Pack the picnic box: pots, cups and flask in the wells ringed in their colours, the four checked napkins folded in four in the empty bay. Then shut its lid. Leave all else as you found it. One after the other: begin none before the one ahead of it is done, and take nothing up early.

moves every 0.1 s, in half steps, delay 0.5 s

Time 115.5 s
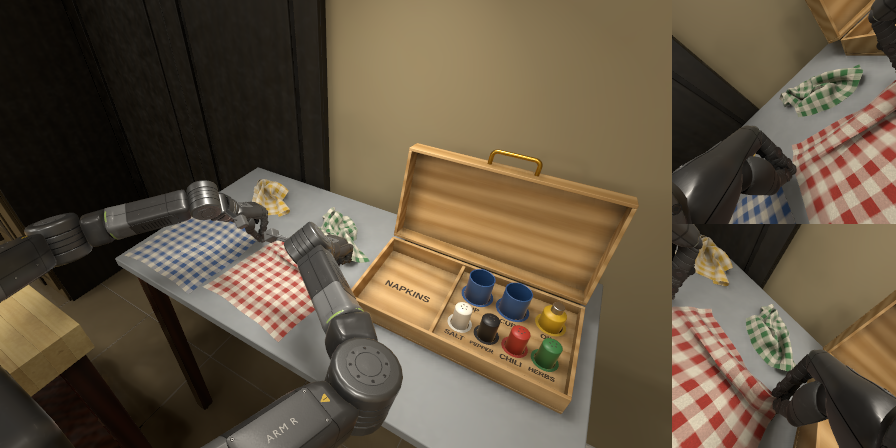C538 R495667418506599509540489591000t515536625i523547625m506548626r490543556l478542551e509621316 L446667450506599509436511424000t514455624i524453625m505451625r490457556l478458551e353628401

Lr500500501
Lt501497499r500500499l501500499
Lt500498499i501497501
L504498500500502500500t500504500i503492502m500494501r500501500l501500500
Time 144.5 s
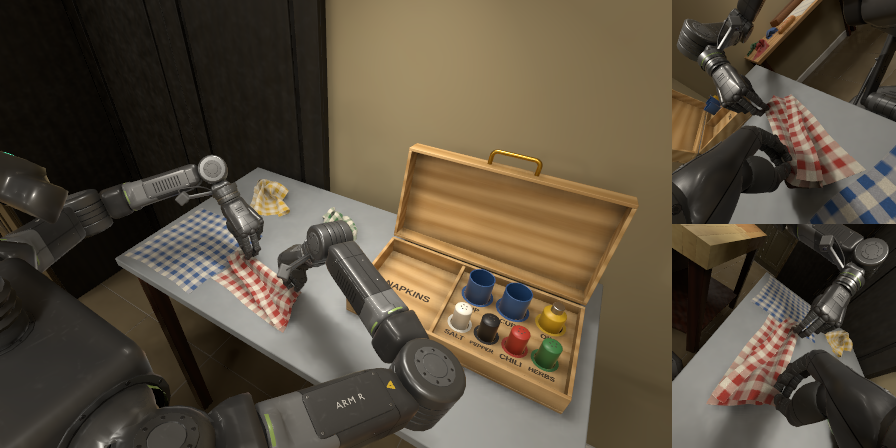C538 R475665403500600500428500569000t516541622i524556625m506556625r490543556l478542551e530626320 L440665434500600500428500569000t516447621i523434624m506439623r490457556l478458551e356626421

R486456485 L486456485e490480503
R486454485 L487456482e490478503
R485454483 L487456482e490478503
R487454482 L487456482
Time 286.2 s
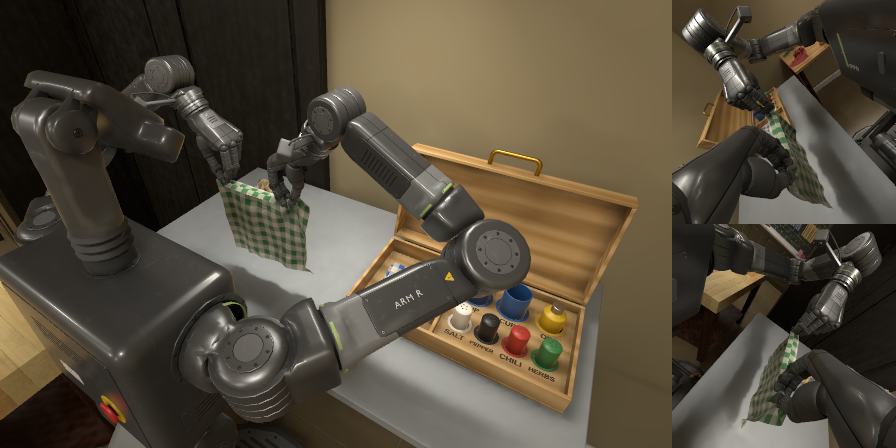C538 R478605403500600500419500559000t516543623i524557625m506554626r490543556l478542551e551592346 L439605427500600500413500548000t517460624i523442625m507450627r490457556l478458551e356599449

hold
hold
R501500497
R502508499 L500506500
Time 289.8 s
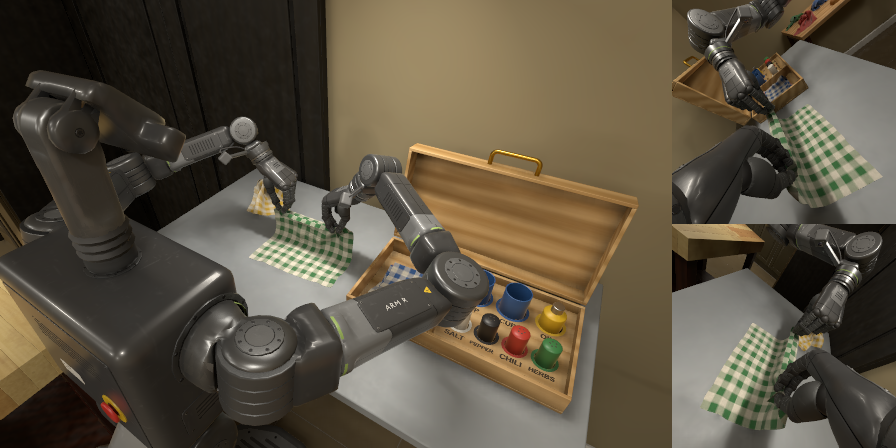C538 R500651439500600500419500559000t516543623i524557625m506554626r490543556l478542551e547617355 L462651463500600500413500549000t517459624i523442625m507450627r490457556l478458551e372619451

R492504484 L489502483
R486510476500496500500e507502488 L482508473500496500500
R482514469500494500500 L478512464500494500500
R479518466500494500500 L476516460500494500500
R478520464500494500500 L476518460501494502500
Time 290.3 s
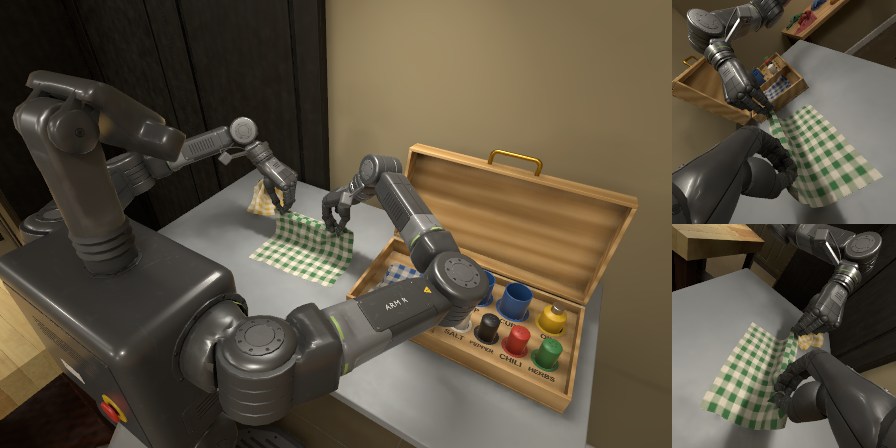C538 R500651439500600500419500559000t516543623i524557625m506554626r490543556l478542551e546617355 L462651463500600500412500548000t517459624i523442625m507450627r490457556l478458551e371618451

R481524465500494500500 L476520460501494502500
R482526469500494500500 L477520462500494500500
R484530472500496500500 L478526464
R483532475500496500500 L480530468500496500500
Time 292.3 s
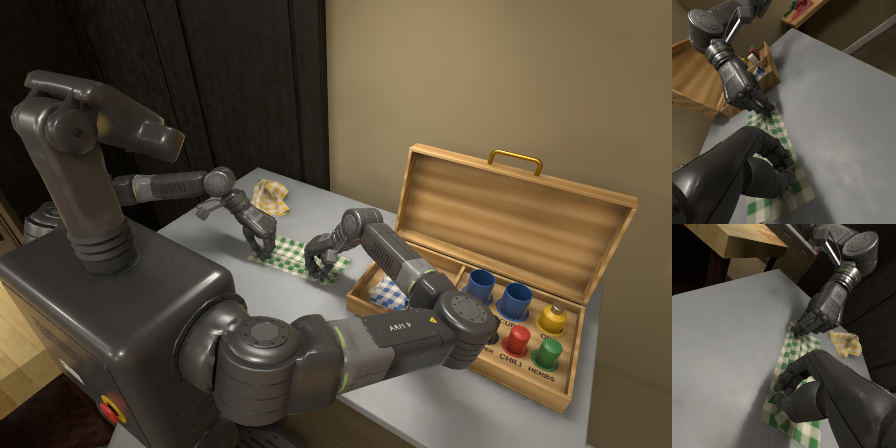C538 R489676422500600500414499550000t516543623i524557625m506554626r490543556l478542551e549629345 L448675442500600500408500539000t518459624i523442625m507450627r490457556l478458551e351627443

R500504496 L496504493501498502500
L496504493
hold
L496504497
L497504499
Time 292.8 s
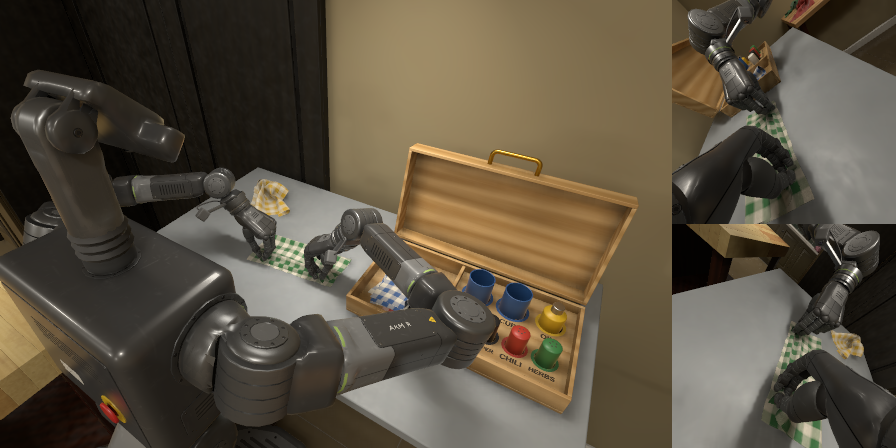C538 R489676422500600500413500550000t516543623i524557625m506554625r490543556l478542551e549629345 L448676442500600500408500538000t518459624i523442624m507450627r490457556l478458551e351628443

hold
Rt500506498i499498499m500496498r500500501l500500501 Lt498492497i500500499m499505497r500500501l500500501
R503500496t500495500i500505500m501505500r500499502l501499504 L496504500t498503499i501494500m500494498r500502503l501502502
R507500496t499483501i500513500m501515500r500498505l501498506 L492504502t497515500i501488501m500483499r500501505l501503505
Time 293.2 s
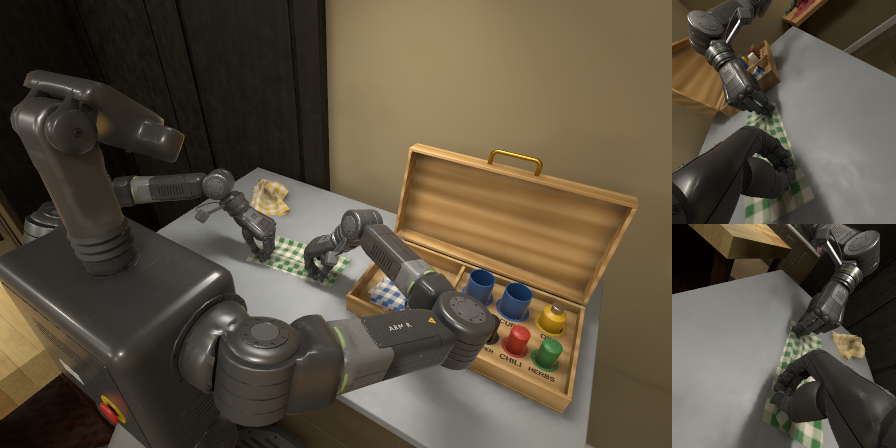C538 R489676422500600500412500548000t516543623i524557625m506554625r490543556l478542551e549629345 L448676441500600500407500538000t518459624i523443624m507451627r490457556l478458551e350628443

Rt499479501i500514500m500517500r500498508l501498506 L492502502t497520501i501487502m499480500r500502505l501502507
R505496496m500516500l500499503 L496498500500498500500t498517501i500490501m499481500r500501504
Rm500508500r500499505l500500502 L496498500i500494500m499486500r500500502
R505498496m500502500r500500502l500500502 L496498500t500503500i500496500m500493500r500500502l500500502
R505498496m500499500 L496498500m501500500r500500502
R505498496m500498500 L496498500m500503500r500500502e496492500
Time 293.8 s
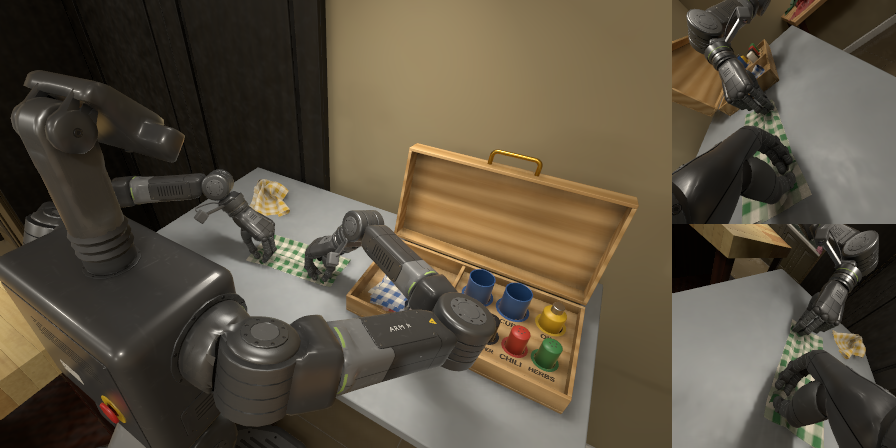C538 R490677422500600500413500549015t515534624i524565625m507563625r490541560l478540555e549629344 L447677441500600500407500538014t516467624i524434625m507441625r490459560l479461554e350628443

R505498496l501499501 L496498500m500503500r500500502
R505498496 L496498500
R505498496 L495498498i500501500
R505498496 L494498501i500502500
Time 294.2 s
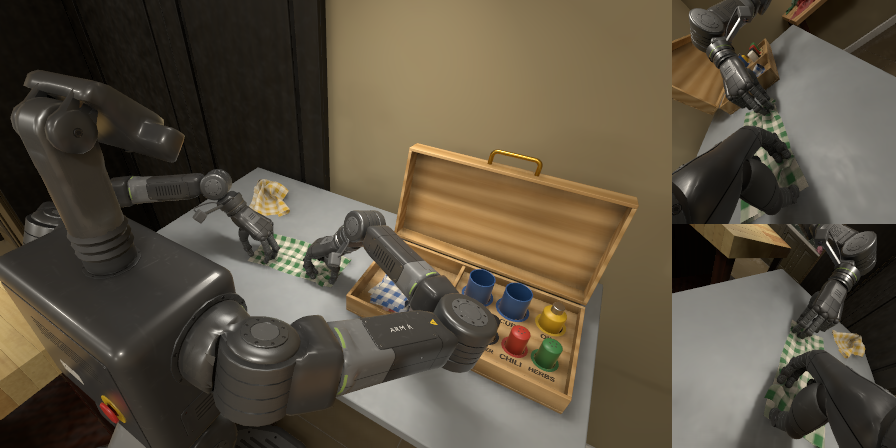C538 R491677421500600500413500548036t515522624i524572625m506574625r490540566l478540559e549629344 L446677442500600500407500537039t515479625i524426625m506424625r490459564l479461559e349627442

R505498496 L494498501
R505498496
Li500501500
L499498498
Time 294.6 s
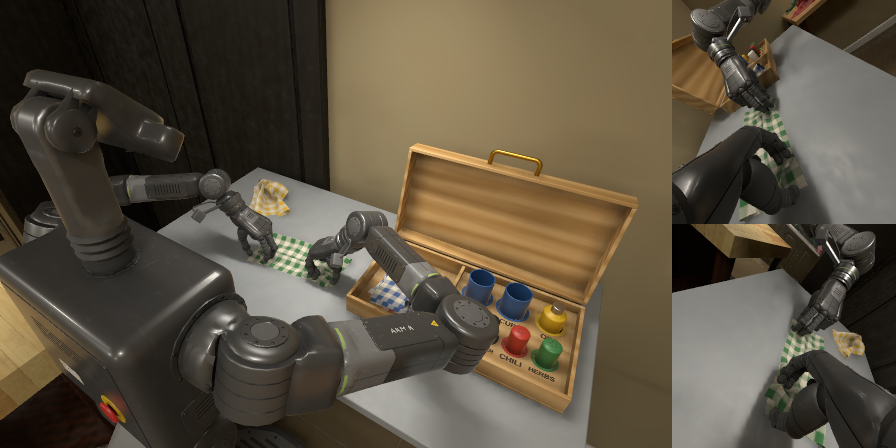C538 R492677421500600500413500548035t514522624i524572625m506572625r490541566l479539560e550629343 L445677442500600500407500537038t515479625i524426626m506427625r490459566l479461560e348626442

hold
hold
R499490498 L499492498i499501500
R499482498 L499484498i499501499
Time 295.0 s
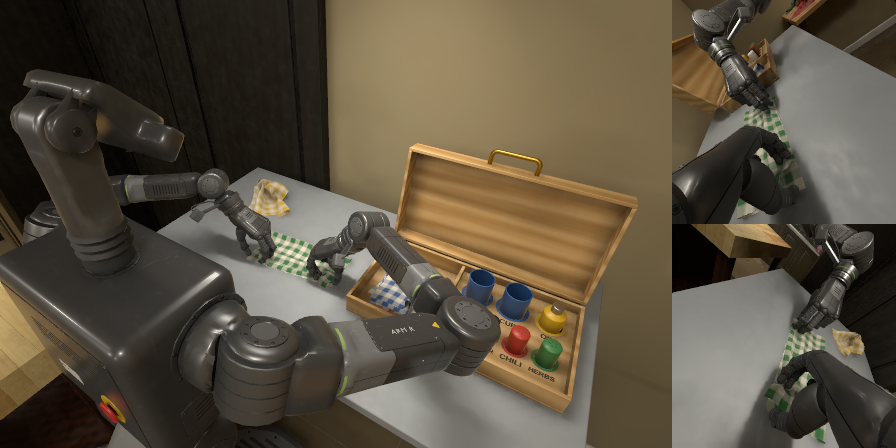C538 R493677420500600500413500549035t514522624i524572625m506572625r490541566l479539560e550629342 L444677443500600500407500537037t515479625i524427626m506427625r490459566l479461560e347626442

R499474498 L499474498
R499468498 L501468497
R501466497 L501466497i501499501
R501468497 L501466497
R501472497 L499472498
R499478498 L501478497
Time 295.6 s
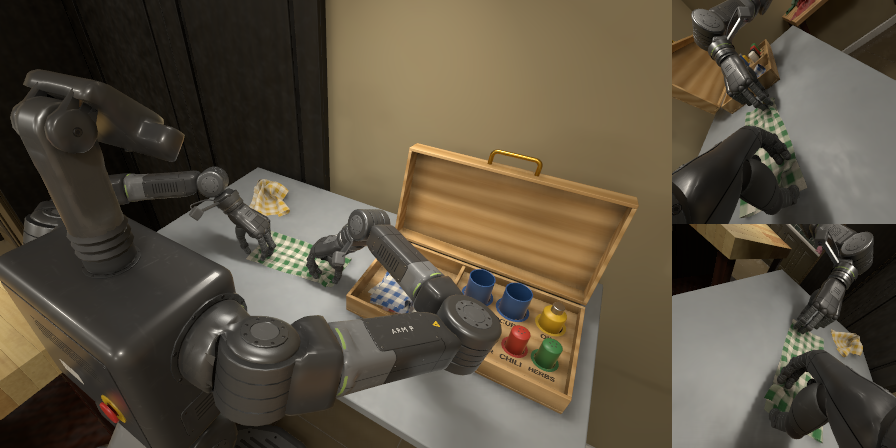C538 R493675420500600500413500548035t514522624i524572625m506572625r490541566l479539560e550628342 L444675443500600500407500537036t515479625i523428625m506427625r490459566l479461560e347626442

R499488498
L501494497
hold
hold
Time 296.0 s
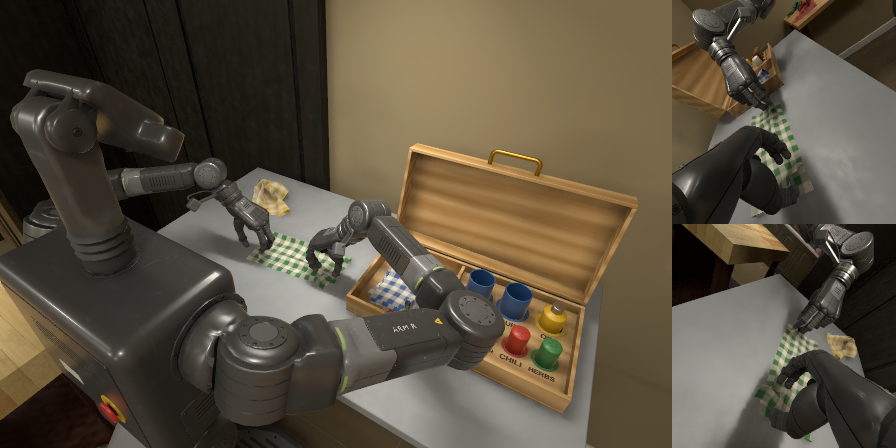C538 R493668420500600500413500548035t514522624i524572625m506572625r490541566l479539560e551626342 L444668443500600500407500537037t515479625i524427626m506427625r490459566l479461560e347623442

R493496504t501497500i500503500m500503500 L495492503
R484496512 L486486509
R473494527500498500500t500497500 L476476519
R464494535e479492548 L468468525
R455494544500498500500 L458460536
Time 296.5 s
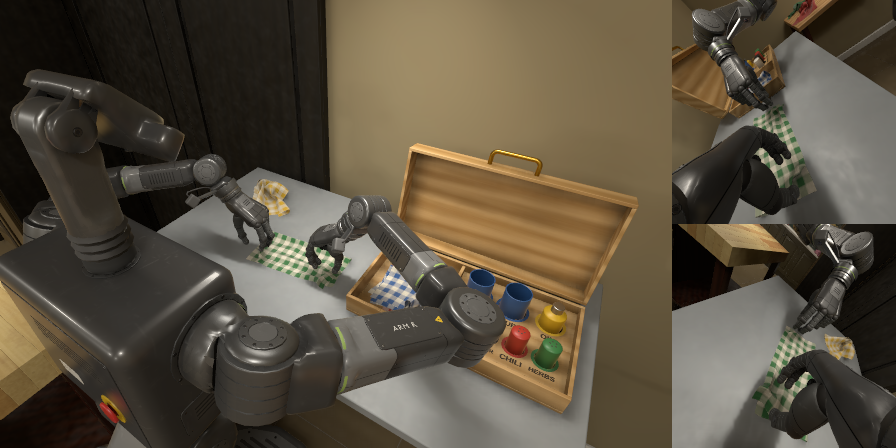C538 R493666420500600500413500548035t514522624i524572625m506572625r490541566l479539560e551625343 L444666443500600500407500537037t515479625i524427626m506427625r490459566l479461560e347623443

R450496549 L454458547500498500500
R449504550502498499500 L456460559500496500500
R452512548502496499500 L457464568500494500500
R462526541 L462470572500494500500
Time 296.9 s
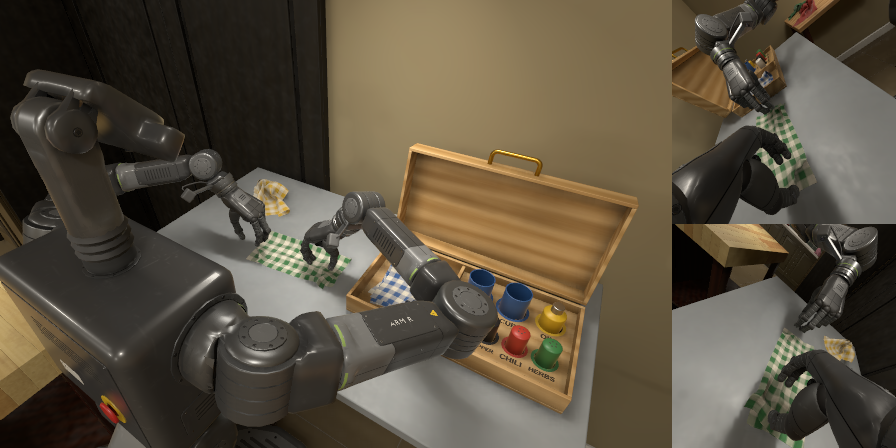C538 R489666424500600500412500548041t515519624i524575625m506575625r490541566l479539560e549625347 L441663445500600500407500537037t515479625i524427626m506427625r490459566l479461560e345621442

R470536530 L466474572500492500500e502486504
R484536517 L473478560501494502500e505484506
R494528505 L477480549501494502500e504490505
R499518498 L484486535
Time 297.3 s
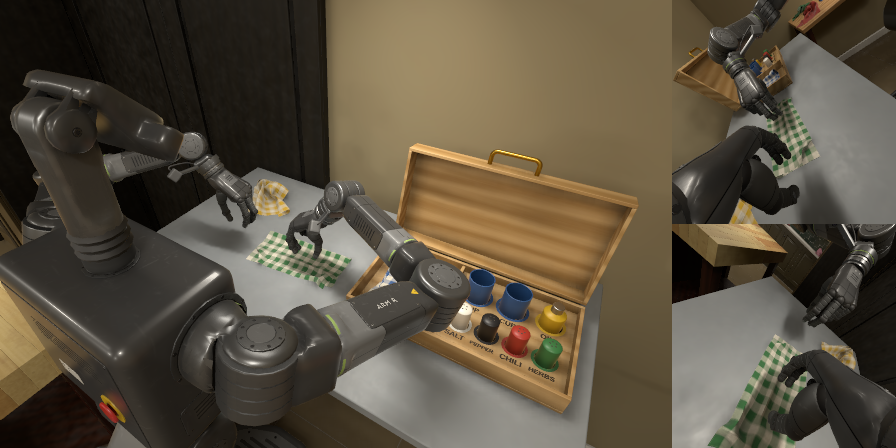C538 R478666435500600500411500546042t515518624i524575625m506575625r490541566l479539560e542624359 L431655457500600500406500535037t515479625i524428626m506427625r490459566l479461560e340617440

R500512496 L491490522
R501510497 L495494509
R501508497 L498496501500498500500
R499504498
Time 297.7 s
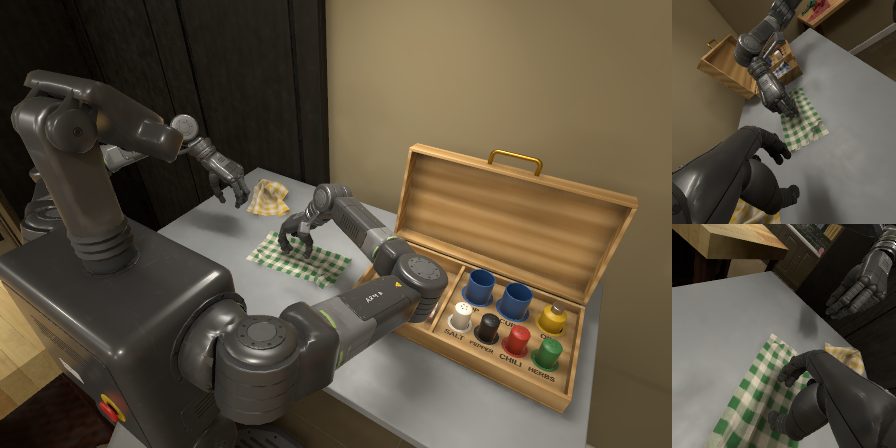C538 R473674441500600500411500546042t515518624i524575625m506575625r490541566l479539560e535628366 L424650471500600500405500531037t515479625i524428626m506427625r490459566l479461560e339615440

hold
R501500497
hold
hold
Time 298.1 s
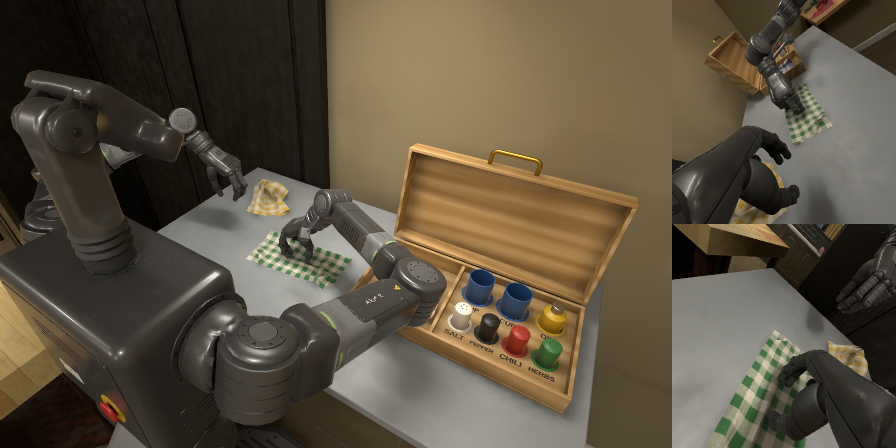C538 R473677441500600500411500546042t515518624i524575625m506575625r490541566l479539560e535629366 L422649476500600500404500529037t515479625i524428626m506427625r490459566l479461560e340614441

Rt500506500i500496500m500495500
hold
Ri500496500
Rt500505500i500496500m500495500
Ri500496500
Rt500504500i500496500m500495500
Rt500504500i500496500m500495500
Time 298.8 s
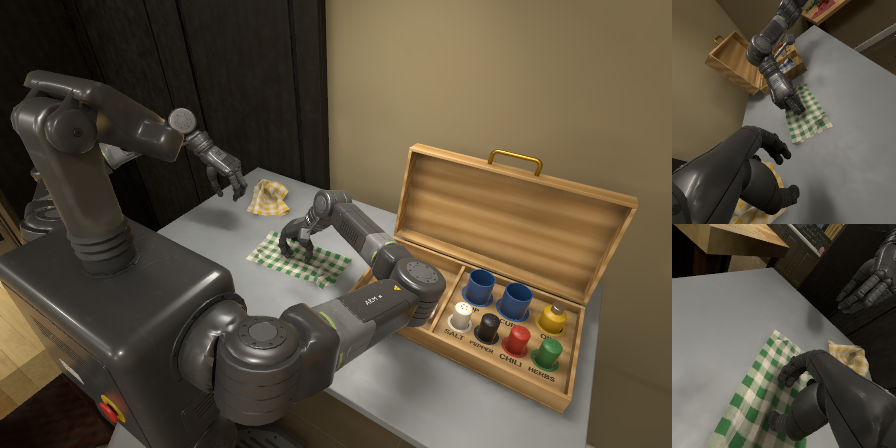C538 R473677441500600500411500546040t515519624i524574625m506574625r490541566l479539560e535630366 L422649475500600500404500529037t515479625i524428626m506427625r490459566l479461560e340614440

Rt500505500i500496500m500495500
Rt500505500i500496500m500495500
Rt500505500i500496500m500495500
Rt500505500i500496500m500495500
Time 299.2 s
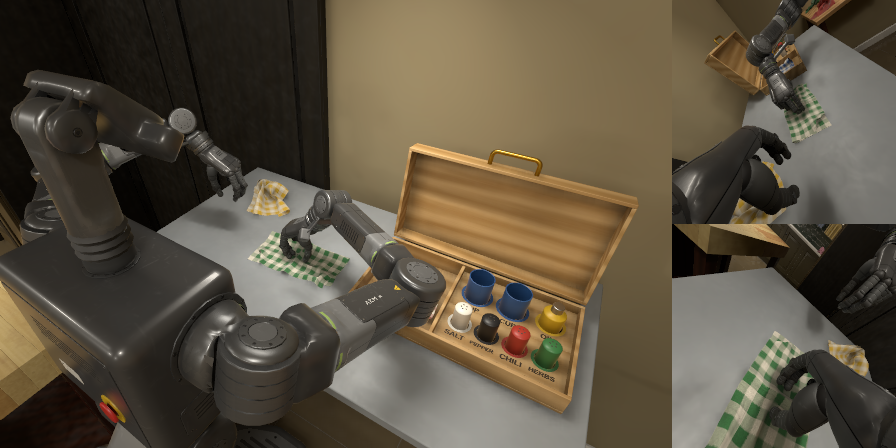C538 R473677441500600500411500546029t515524624i524569625m506568625r490541566l479539560e535630366 L422649475500600500404500529037t515479625i524428626m506427625r490459566l479461560e340614441

Rt500505500i500496500m500495500
Rt501506500i500496500m500495500
Rt501506500i500496500m500495500
Rt500506500i500496501m500494500
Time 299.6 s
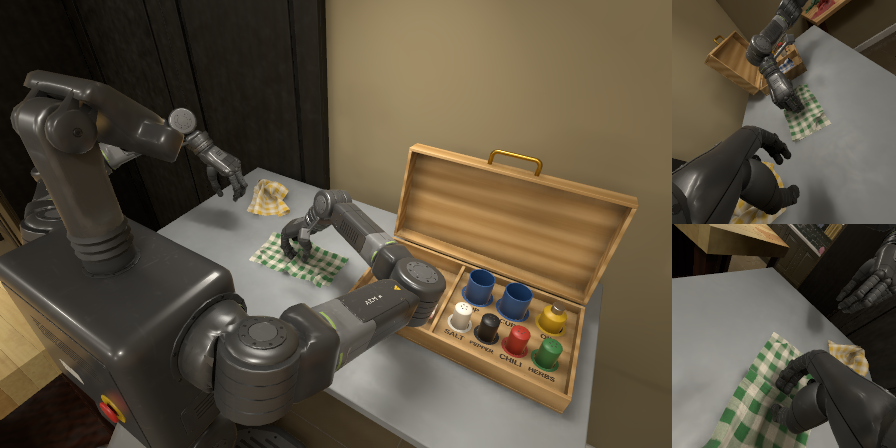C538 R473677441500600500411500546019t515528625i524564625m506562625r490541566l479539560e535630366 L422649475500600500404500529037t515479625i524428626m506427625r490459566l479461560e340614441

Rt500507499i500496500m500494499
Rt500508499i500494500m500494499
Rt500504499i500493499m500493499
Ri500493499m499498499
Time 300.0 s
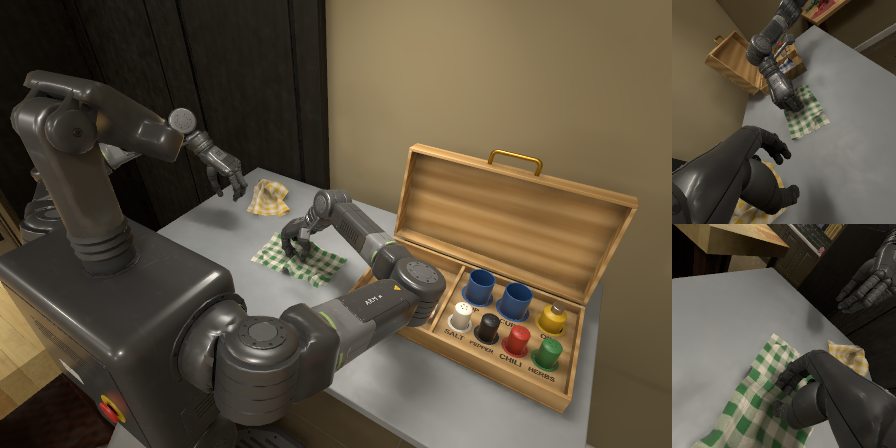C538 R473677441500600500411500546009t515533625i524559625m506556626r490541566l479539560e535630366 L422649475500600500404500529037t515479625i524428626m506427625r490459566l479461560e340614441

Rt501508498i499496498m499497498
Rt501513496i498496498m499496497r500500499l500500499
Rt502517495i498495498m499493497r500500497l501500497
Rt502518495i498493498m499492497
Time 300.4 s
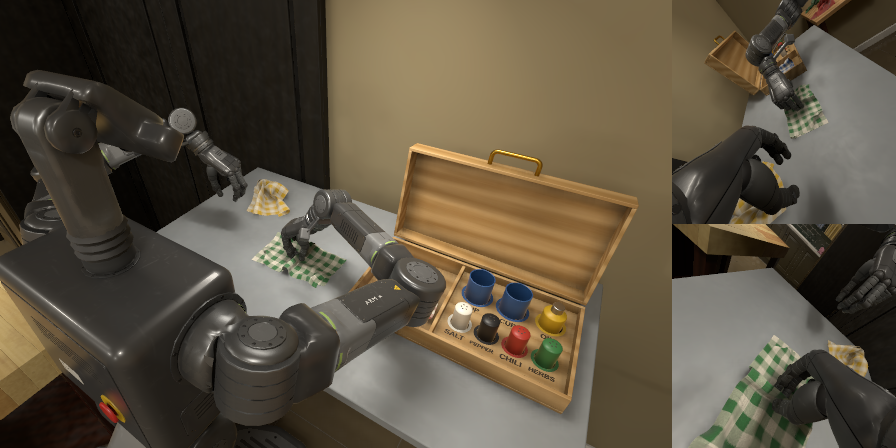C538 R473677441500600500411500546003t515535626i524555626m507552626r490541566l479539560e535630366 L422649475500600500404500529037t515479625i524428626m506427625r490459566l479461560e340614441

Rr500500497l501501497
Rr500500497l501500497
Rt502518494
Rr500500497l500500498
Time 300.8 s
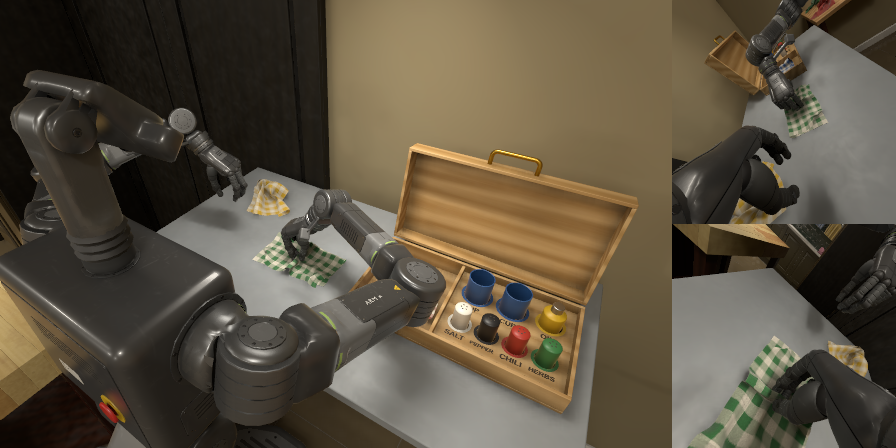C538 R473677441500600500411500546001t514535626i524552626m506551626r490541566l479539560e535630366 L422649475500600500404500529037t515479625i524428626m506427625r490459566l479461560e340614441

Rl500500498
Rr500501497l500500498
Rl500501498
Rr500501498
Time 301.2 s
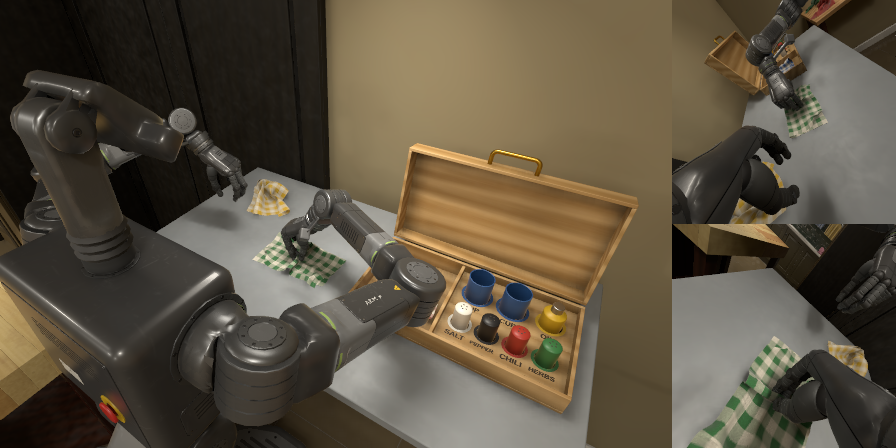C538 R473677441500600500411500546000t514536626i524551626m506551626r490540562l479539556e535630366 L422649475500600500404500529037t515479625i524428626m506427625r490459566l479461560e340614441

R501502497r500501498
R501496497l500501499
R501488497r500501499
R501478497r499501499l500501499
R501470497
R501466497l500501500
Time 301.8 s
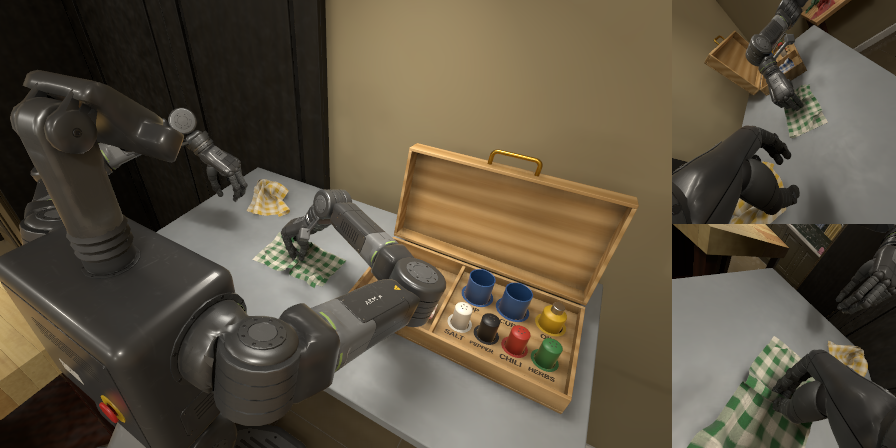C538 R473677441500600500411500546000t514536626i524551626m506551626r490541557l479540552e535630366 L422649475500600500404500529037t515479625i524428626m506427625r490459566l479461560e340614441

R503466496r500501500e504478505
R503466496
R501468497
R501472497
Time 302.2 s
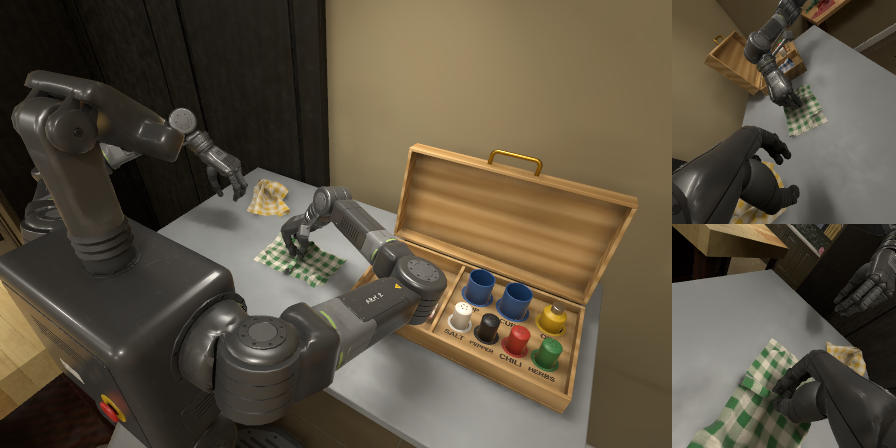C538 R473674441500600500411500546000t514536626i524551626m506551627r490542556l478541551e535629366 L422649476500600499404500529037t515479625i524428626m506427625r490459566l479461560e340614441

R501480497
R501488497
hold
hold
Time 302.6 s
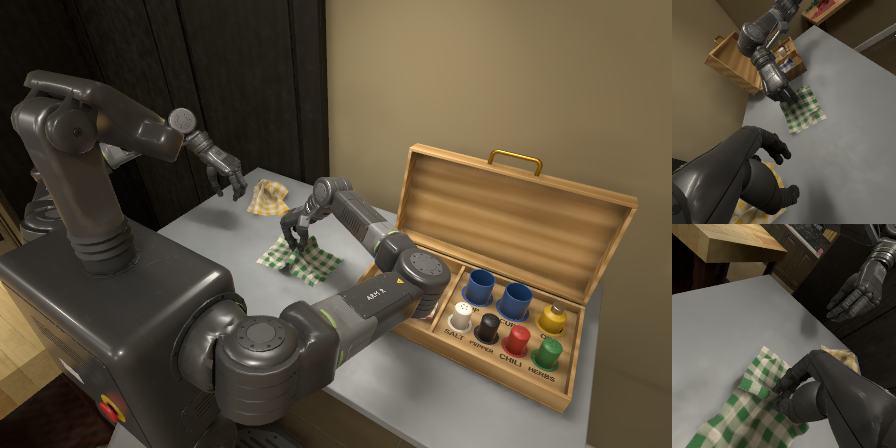C538 R473667441500600500411500546000t514536626i524551626m506551626r490543556l478542551e536625366 L422649475500600500404500529037t515479625i524428626m506427625r490459566l479461560e340614440

R501488497
R500476496
R502458495500502500500
R502446495
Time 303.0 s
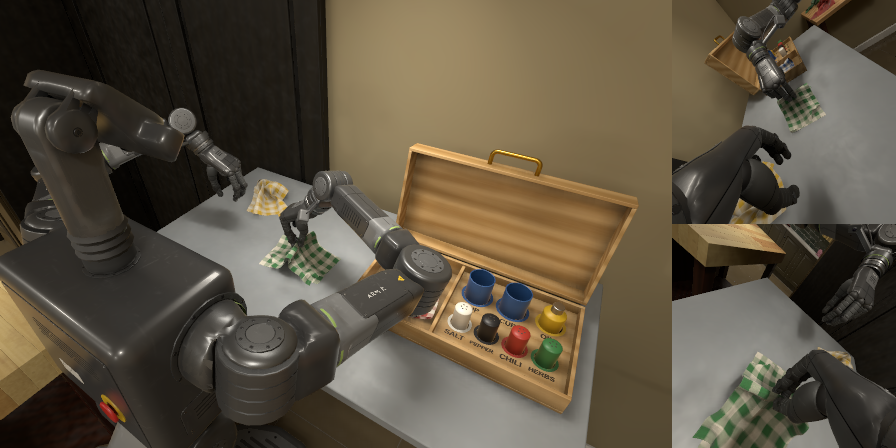C538 R473664441500600500411500546000t514536626i524551626m506551626r490543556l478542551e536623367 L422649475500600500404500529037t515479625i524428626m506427625r490459566l479461560e340614440

R503438492500504500500
R501434488500506500500
R503432483500510500500e513460494
R503432479500512500500e515458490
R503438474500514500500e517464485
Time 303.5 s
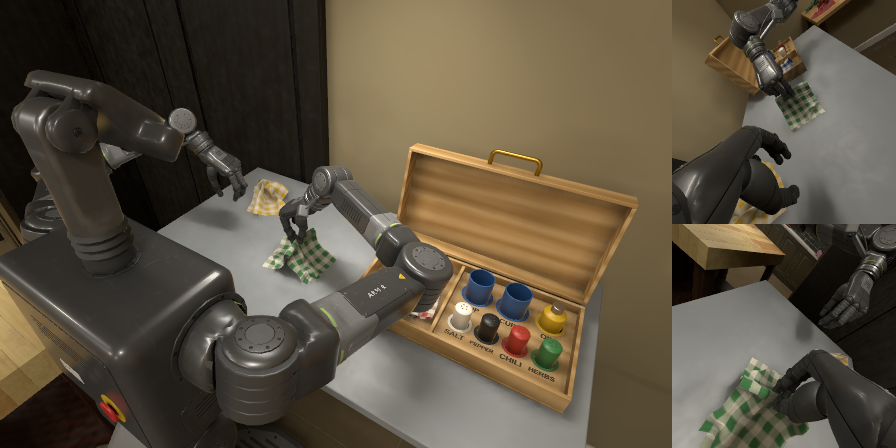C538 R473659441500600500411500546000t514536626i524551626m506551626r490543556l478542551e537621367 L422649475500600500404500529037t515479625i524428626m506427625r490459566l479461560e340614440

R504446471500514500500e514470487
R504458476500512500500e512476488
R503472483498510501500
hold
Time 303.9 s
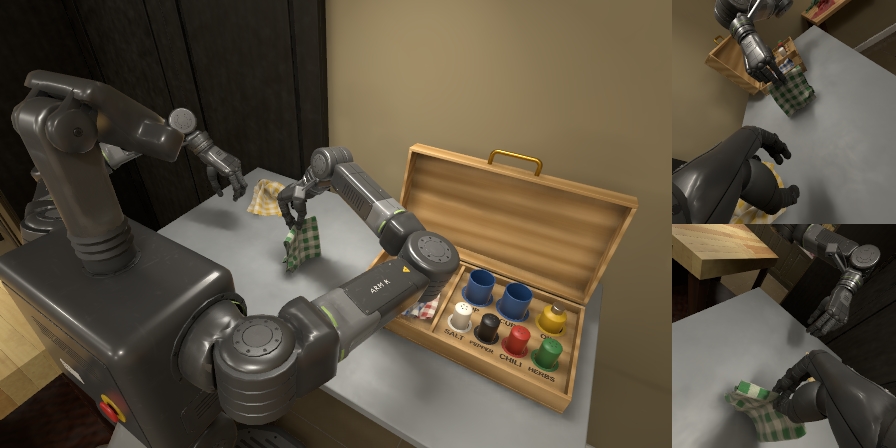C538 R473646439500600500413500550000t514536626i524551626m506551626r490543556l478542551e539614367 L422649475500600500404500529037t515479625i524428626m506427625r490459566l479461560e340614440

hold
R501498497
hold
hold
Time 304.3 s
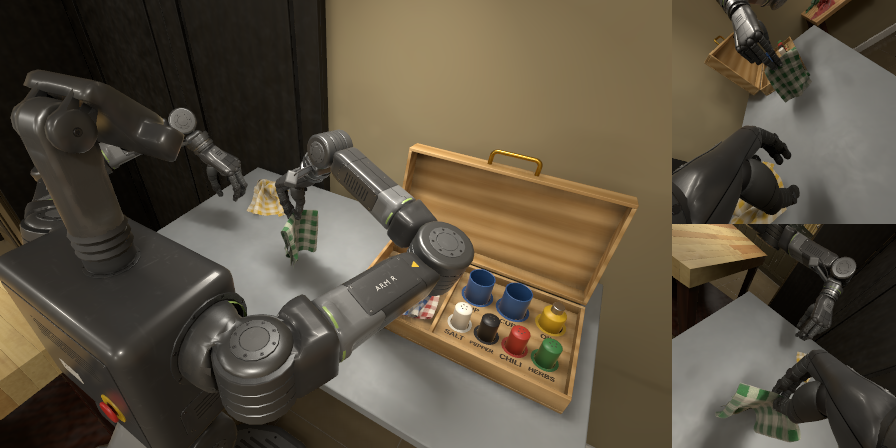C538 R474635434500600500419500558000t514536626i524551626m506551627r490543556l478542551e542607363 L422649475500600500404500529037t515479625i524428626m506427625r490459566l479461560e340614440

hold
hold
hold
hold
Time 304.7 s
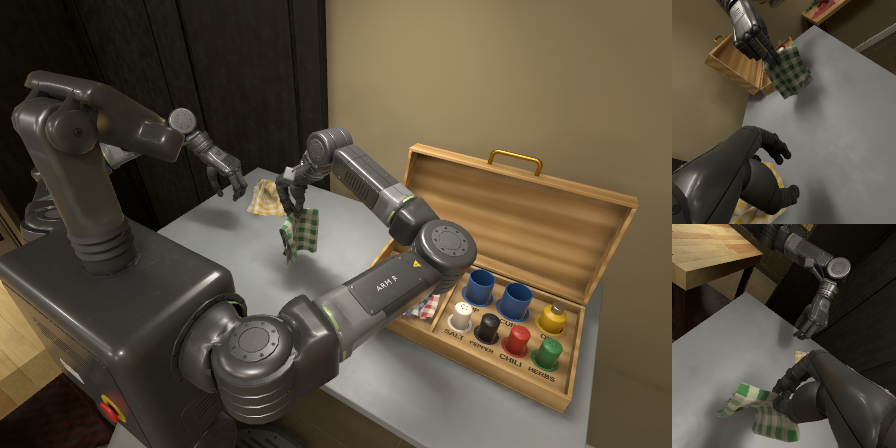C538 R474634433500600499420500560000t514536626i524551626m506551627r490543556l478542551e542606363 L422649476500600500404500529037t515479625i524428626m506427625r490459566l479461560e340614441

hold
hold
hold
hold
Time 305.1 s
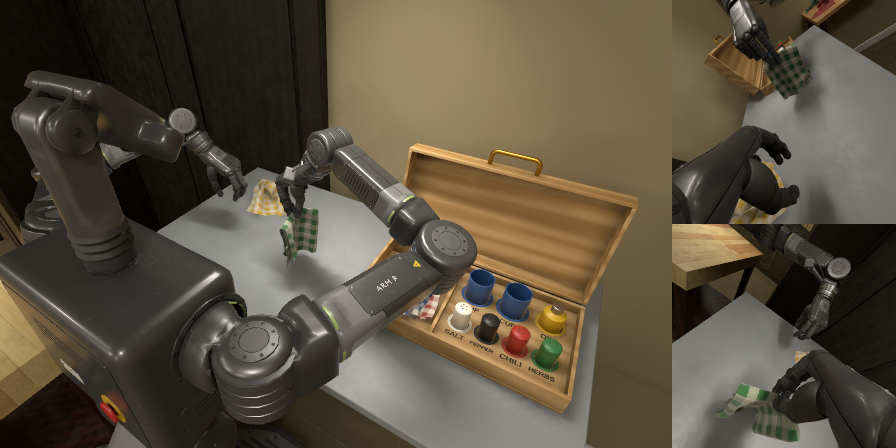C538 R474634433500600499420500560000t514536626i524551626m506551627r490543556l478542551e542606363 L422649475500600500404500529037t515479625i524428626m506427625r490459566l479461560e340614441

hold
hold
hold
hold
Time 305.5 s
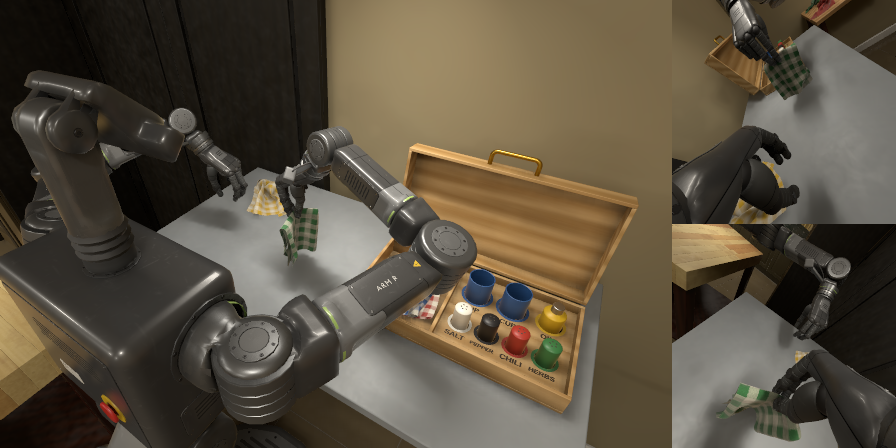C538 R474634433500600499420500560000t514536626i524551626m506551627r490543556l478542551e542606363 L422649475500600500404500529037t515479625i524428626m506427625r490459566l479461560e340614441

hold
hold
R508498485500506500500
R517496472499514498500
R526494454496524497500
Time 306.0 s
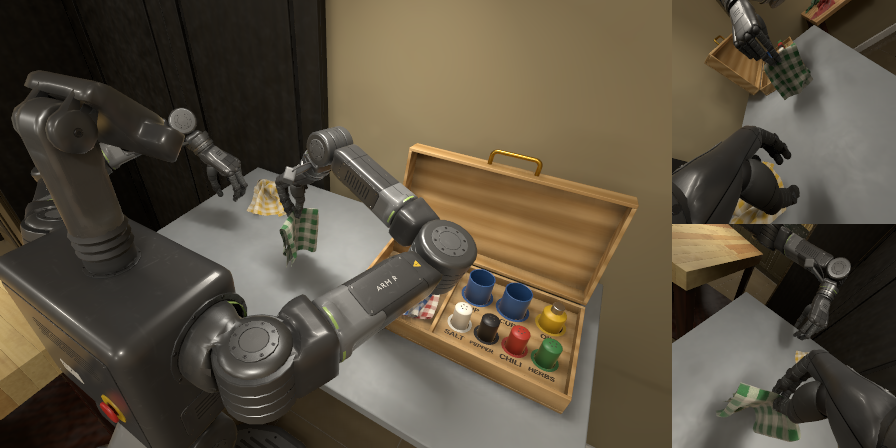C538 R474634433500600499420500560000t514536626i524551626m506551627r490543556l478542551e542606363 L422649475500600500404500529037t515479625i524428626m506427625r490459566l479461560e340614441

R534494441494532496500
R537494435494536496500
R539492434494536496500
R538492432494538496500
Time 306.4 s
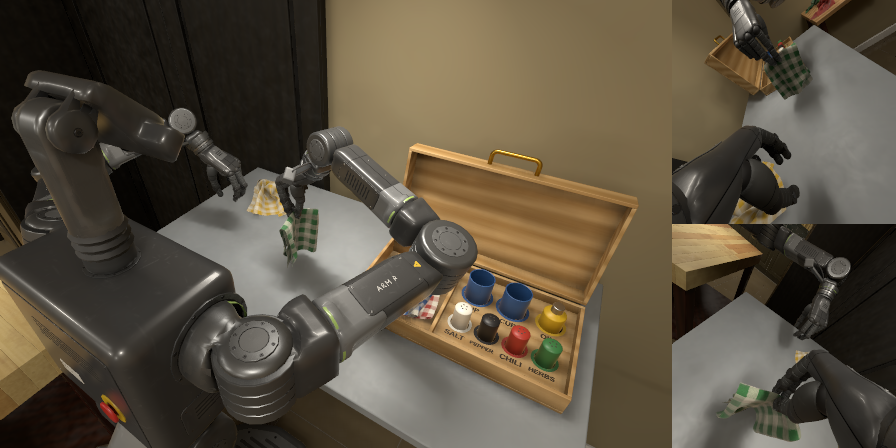C538 R474634432500600499421501561000t514536626i524551626m506551627r490543556l478542551e543606362 L422649476500600499404500529037t515479625i524428626m506427625r490459566l479461560e340614441

R539492434493538495500e527474438
R539494434493538495500
R540496436494538496500
R539498439492536497500
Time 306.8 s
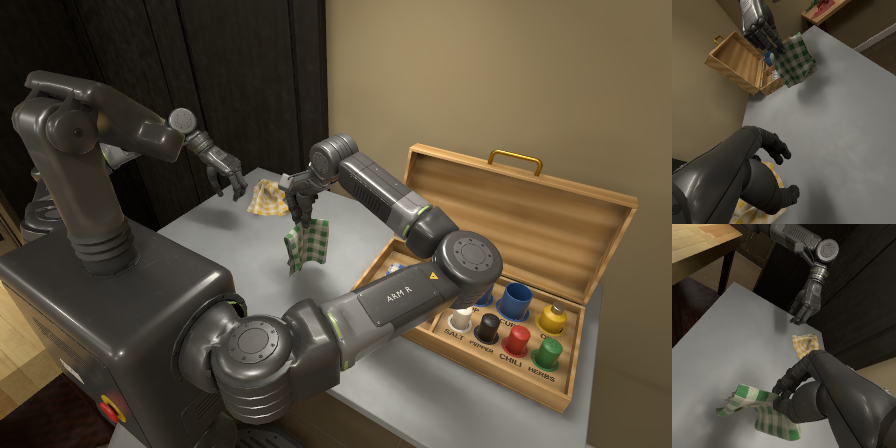C538 R481633422502600496436504576000t514536626i524551626m506551627r490543556l478542551e549604352 L422649475500600500404500529037t515479625i524428626m506427625r490459566l479461560e340614441

R541498442492536497500
R542502449493536499500
R542506453493538499500
R541508456493538499500
